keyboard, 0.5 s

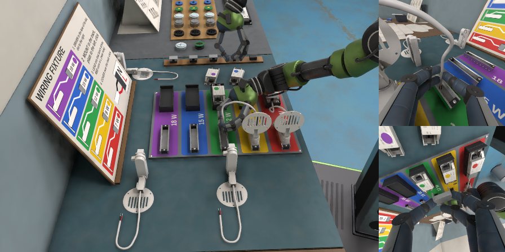R 124 614 979, 6 79 -62, 97 -20 -16, 15, tips 0 -18 145, 12 24 146, -12 3 140. L 84 706 749, -56 35 -75, -80 1 61, 0, tips 0 8 146, 12 -9 147, -12 -9 147. Base. Camera 764, -2 69 73, 100 3 0

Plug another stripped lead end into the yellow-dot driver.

R> d1 f1 s26 x15 L> d1 r20 w2 i3 q1 thumb 0 -10 -8 index 0 9 -6 middle 0 9 -6
